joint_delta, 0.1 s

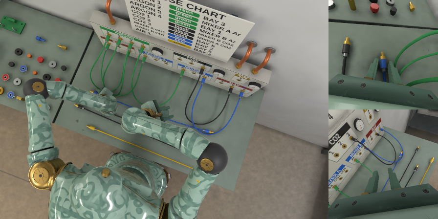R joints 138 9 -108 111 -126 123 -83, 458 -90 1079, 44 -47 -77, -73 -68 0, 28. L joints 107 36 -128 118 -159 116 -56, 455 300 837, 23 61 -76, 96 -29 6, 28. Torso joints 266. Base. Camera 314 -122 2072, 15 5 -99, 35 -94 0

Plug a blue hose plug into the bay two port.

L499500500498500499500472 B500500500
